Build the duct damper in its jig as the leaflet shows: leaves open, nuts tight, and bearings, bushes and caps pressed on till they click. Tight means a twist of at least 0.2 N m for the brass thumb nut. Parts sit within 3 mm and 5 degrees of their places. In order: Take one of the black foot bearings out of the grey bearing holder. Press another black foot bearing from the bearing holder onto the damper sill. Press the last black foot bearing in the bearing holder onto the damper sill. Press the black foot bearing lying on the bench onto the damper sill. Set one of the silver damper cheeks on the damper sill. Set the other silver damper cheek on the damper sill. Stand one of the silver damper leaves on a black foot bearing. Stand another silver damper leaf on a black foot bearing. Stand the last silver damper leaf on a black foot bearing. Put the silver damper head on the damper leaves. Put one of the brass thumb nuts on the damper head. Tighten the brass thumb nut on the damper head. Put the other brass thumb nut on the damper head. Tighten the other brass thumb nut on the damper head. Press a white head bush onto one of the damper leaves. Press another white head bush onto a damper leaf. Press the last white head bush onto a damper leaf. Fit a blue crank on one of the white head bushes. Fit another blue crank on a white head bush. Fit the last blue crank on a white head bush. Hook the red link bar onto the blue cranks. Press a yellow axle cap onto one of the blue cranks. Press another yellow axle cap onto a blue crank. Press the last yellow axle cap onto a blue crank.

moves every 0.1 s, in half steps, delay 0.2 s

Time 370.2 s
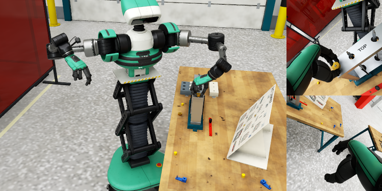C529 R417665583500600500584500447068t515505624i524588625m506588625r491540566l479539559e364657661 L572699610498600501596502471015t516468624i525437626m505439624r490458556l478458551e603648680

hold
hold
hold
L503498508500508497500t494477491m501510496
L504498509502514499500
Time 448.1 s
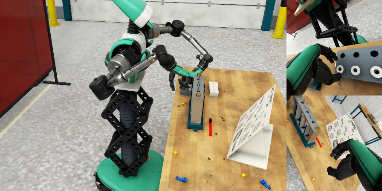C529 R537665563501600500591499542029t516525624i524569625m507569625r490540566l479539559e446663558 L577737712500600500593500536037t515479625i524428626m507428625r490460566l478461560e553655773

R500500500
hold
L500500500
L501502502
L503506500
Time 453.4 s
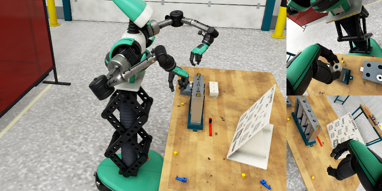C529 R536665562500600499590500543029t516525624i524569625m507569625r490540566l479539559e446663558 L579685695500600500585500553019t514473624i524439626m507439625r490457556l478458551e552635770

L504458419500488500500e519478443
L503478408500488500500e521482434
L503498408500488500500e523502435
L503512415499490498500e524518439
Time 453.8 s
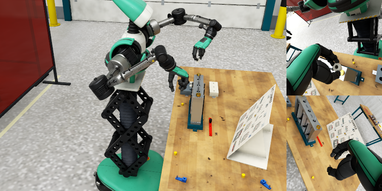C529 R536665562500600499590500543029t516525624i524569625m507569625r490540566l479539559e446663558 L580675679500600500580500561019t514473624i524439626m507439625r490457556l478458551e556630759

L503522435499492498500e517514452
L504524455
L502522476
L500516493497498500500
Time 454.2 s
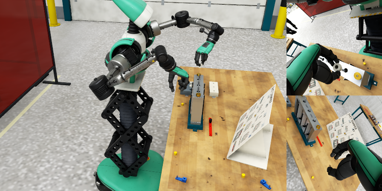C529 R536665562500600499590500543029t516525624i524569625m507569625r490540566l479539559e446663558 L581678664500600501576500565019t514473624i524439626m507439625r490457556l478458551e559633748

L500508500
Lt501490498m499505498
hold
hold
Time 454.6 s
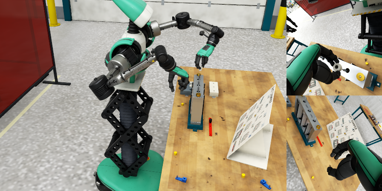C529 R536665562500600499590500543029t516525624i524569625m507569625r490540566l479539559e446663558 L581680663500600499575501566019t514473624i524439626m506440625r490457556l478458551e560634747

L500502500
L500504500
L500506500
L499508498
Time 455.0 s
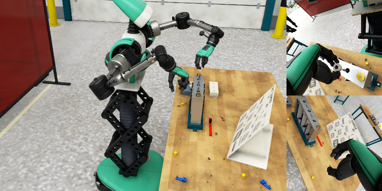C529 R536665562500600500590500543029t516525624i524569625m507569625r490540566l479539559e446663558 L581681663500600499575501566019t514473624i524439626m506440625r490457556l478458551e560634747

L500510497502500499500
L500510497
L500510497
L499510498499500498500
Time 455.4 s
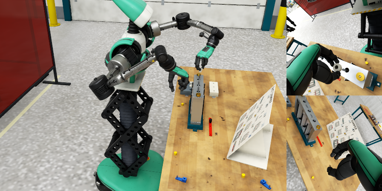C529 R536665562500600500590500543029t516525624i524569625m507569625r490540566l479539559e446663558 L581683663500600500575500566019t514473624i524439626m506440624r490457556l478458551e560635747

L499508498
L499508498
L499508498
L500506500
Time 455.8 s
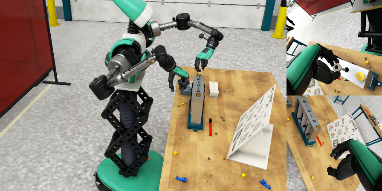C529 R536665562500600500590500543029t516525624i524569625m507569625r490540566l479539559e446663558 L581685662501600500575500566019t513473624i524439626m506440624r490457556l478458551e560636747

L500506500
L500506500
L500506500
L501508502
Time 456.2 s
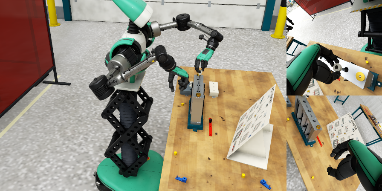C529 R536665562500600500590500543029t516525624i524569625m507569625r490540566l479539559e446663558 L581687662501600500575500566019t513473624i524439626m506440624r490457556l478458551e561637747

L500510503
L498510501
L498508501
L497510502
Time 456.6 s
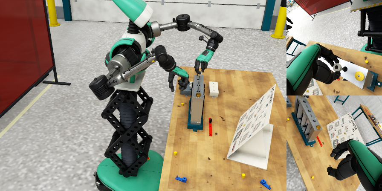C529 R536665562500600500590500543029t516525624i524569625m507569625r490540566l479539559e446663558 L581689662501600500575500566019t514473624i524439626m506440624r490457556l478458551e561638747

L497510502
L497510502
L500510503e500498500
L500510503t500490498m500503499
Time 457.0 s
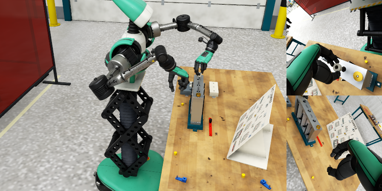C529 R536665562500600500590500543029t516525624i524569625m507569625r490540566l479539559e446663558 L580691663501600500576500566019t513473624i524439626m506440624r490457556l478458551e561639748

L498510501
L497510502
L498510501
L500510503
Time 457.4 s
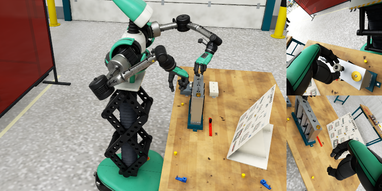C529 R536665562500600500590500543029t516525624i524569625m507569625r490540566l479539559e446663558 L580693663501600500575500566019t512473624i524440626m506440625r490457556l478458551e561639748

L500510500t503490497
L500506500
L500506500
L500506500
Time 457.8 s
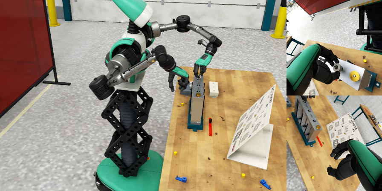C529 R536665562500600500590500543029t516525624i524569625m507569625r490540566l479539559e446663558 L580695663501600500575500566019t513473624i524439626m506440625r490457556l478458551e561640748

L500508500
L500508500
L501510502
L501510502
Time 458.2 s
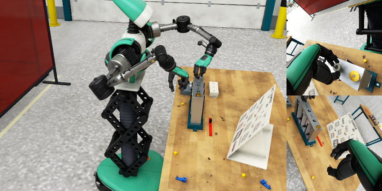C529 R536665562500600500590500543029t516525624i524569625m507569625r490540566l479539559e446663558 L580697663501600500575500566019t513473624i524439626m506440625r490457556l478458551e561641748

L501508502
Lt502490498i498508497m500504498
L501502502
hold
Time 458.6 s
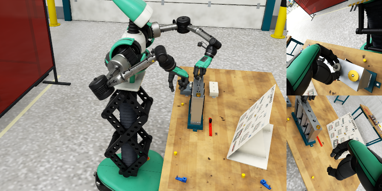C529 R536665562500600500590500543029t516525624i524569625m507569625r490540566l479539559e446663558 L580698663501600500576500566019t513473624i524439626m506440625r490457556l478458551e561642748

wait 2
Lt501495499i500504499m500502499
Lt500501500i500501500m500501500
Li500499500m500499500
Lt500502500i499499500m500499500
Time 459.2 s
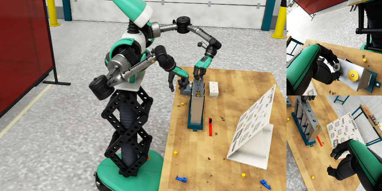C529 R536665562500600500590500543029t516525624i524569625m507569625r490540566l479539559e446663558 L580698663501600500575500566019t513473624i524439626m506439625r490457556l478458551e561642748

Lt500502500i499498500m500498500
L498500501t500503500i500498500m500497500
Li500496499m500496499
Lt501500500
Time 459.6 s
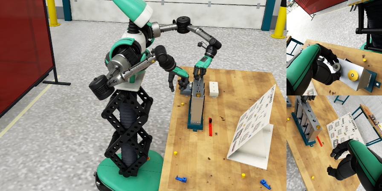C529 R536665562500600500590500543029t516525624i524569625m507569625r490540566l479539559e446663558 L580699663501600500575500566025t513476624i523436626m506436625r490457556l478458551e561642749

Li500495500m500496500r500501502l500501501
Lt501499500r500502506l501502505
Lt501500500m500497501r500501504l501502504
Lt501500501r500503504l501501506
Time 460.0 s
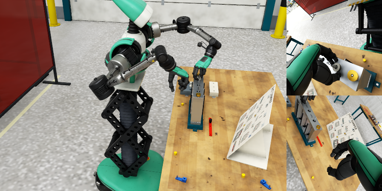C529 R536665562500600500590500543029t516525624i524569625m507569625r490540566l479539559e446663558 L580699663501600500575500566030t514476624i523431625m506432624r490458558l478459552e561642749

L500496500r500501505
L500492500l500501504
L500488500t501495500i500506500m500505500r500499503
L500486500t501494500
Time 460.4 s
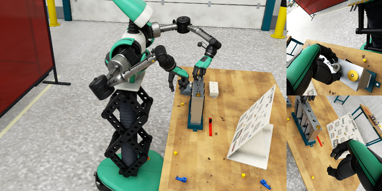C529 R536665562500600500590500543029t516525624i524569625m507569625r490540566l479539559e446663558 L580698663501600500575500566031t514476625i523430626m506430625r490460564l479461559e561641749

L501486502t500494500i500506500m500505500r500500501
Lt500495500i500506500m500505500
L500496500t500495500i500506500m500505500
L500498500t500495500i500506500m500505500e497490500
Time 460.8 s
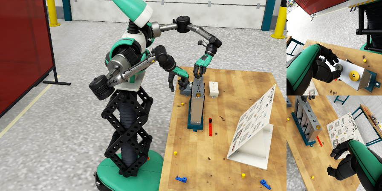C529 R536665562500600500590500543029t516525624i524569625m507569625r490540566l479539559e446663558 L580695663501600500575499566017t515469625i523438626m506437625r490460566l478461560e561641749

Lt500495500i500504500m500505500e499492498
Lt500498499i500502499m500501499
Lt500495498i500503499m500502499r500500498l501499498
Lt500498500i500501500m500501500r499500500l501500500
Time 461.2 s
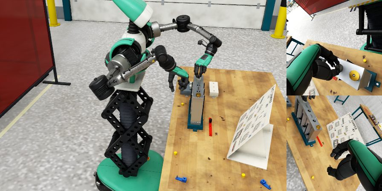C529 R536665562500600500590500543029t516525624i524569625m507569625r490540566l479539559e446663558 L580695663501600500575500566006t515464624i523444625m506442625r490460566l478461560e561640749

L500502500t500496500i500502500m500502500r500500499l500500499
L500506500r500499498l500500498
L500510500t500497499i500502499m500502500r500500497
L500514500t500497499i500502500r500500497l501499498
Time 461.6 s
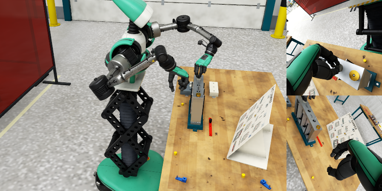C529 R536665562500600500590500543029t516525624i524569625m507569625r490540566l479539559e446663558 L580696663501600500575500566002t515461624i524445625m506444625r490460564l478461558e561640749

L498520501t500498499
L498526501i500501500
L500530500t500498500m500499500r500500501
L501532502l500500501
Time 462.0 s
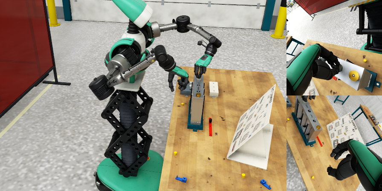C529 R536665563501600499590500543029t516525624i524569625m507569625r490540566l479539559e446663558 L580696663501600499575500566002t515463624i524447625m506445625r490460562l479460556e561641749

Lt500498500i500499500
L500528500t500500499i500498500m500499500r500500502l500500502
L500520500t500501500i500496500m500498500r500500502
L500508500t500502501i500496501r500500502l500500502
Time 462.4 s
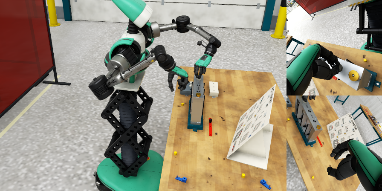C529 R536665563501600499590500543029t516525624i524569625m507569625r490540566l479539559e446663558 L580696663502600499575499566002t515463624i524447625m506444625r490460563l479460557e561641749

L502496499i500495501m500498501r500500502
L500490500l500501501
L500488500
Lt501500499
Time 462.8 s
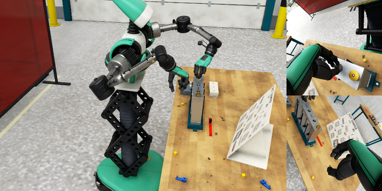C529 R536665562500600500590500543029t516525624i524569625m507569625r490540566l479539559e446663558 L580696663501600500576499566008t515464625i523442625m506442625r490460566l478460559e561641749

Li500501500
hold
hold
L500494500e499492498
L498484501e497484500
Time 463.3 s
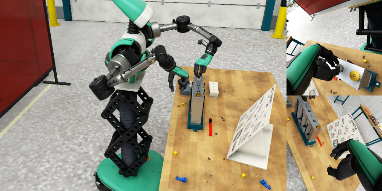C529 R536665562500600500590500543029t516525624i524569625m507569625r490540566l479539559e446663558 L580695663501600500575500566007t515464624i523442625m506442625r490460566l478461559e561640749

L500472503
L500464510500502500500t500503500i500496500m500497500
L500462527t500509500i500491500m500491500
L501462544500504500500t500514500i500486500m500486500
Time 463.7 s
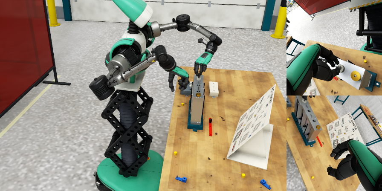C529 R536665562500600500590500543029t516525624i524569625m507569625r490540566l479539559e446663558 L580691664501600500576500565008t515465624i523442625m506442626r490460566l478461559e560637749

L501472567501508502500
L501484587501510502500e479494561
L501496602500512500500m500499500e475500569
L499506606500512500500e473508568
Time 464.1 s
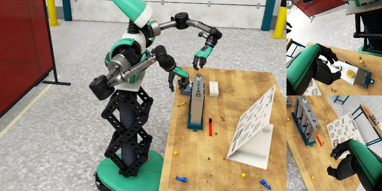C529 R536665562500600500590500543029t516525624i524569625m507569625r490540566l479539559e446663558 L580684675501600500578500562035t515478624i523429625m506428626r490460566l478461559e557636759

L499522601501512502500e473516563
L500538590501514502500e476518551
L501558577501514502500
L501580567501512502500
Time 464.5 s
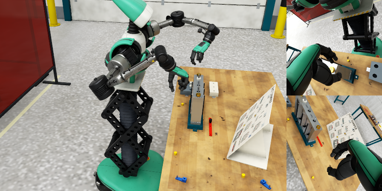C529 R536665562500600500590500543029t516525624i524569625m507569625r490540566l479539559e446663558 L580686696501600499583499555036t515479624i523428625m506428626r490460566l478461559e551638773

L501590557501512502500
L500596553501512502500e494530515
L498600551501512502500
L500598550502512499500
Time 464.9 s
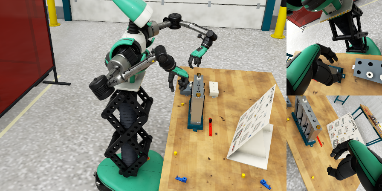C529 R536665562500600500590500543029t516525624i524569625m507569625r490540566l479539559e446663558 L580704710500600499588500547036t515479624i523428625m506428626r490460566l478461559e548646779

L499596546502512499500
L500590540500510500500e502526499
L500578530500508500500e504522495
Re504506499 L500562520
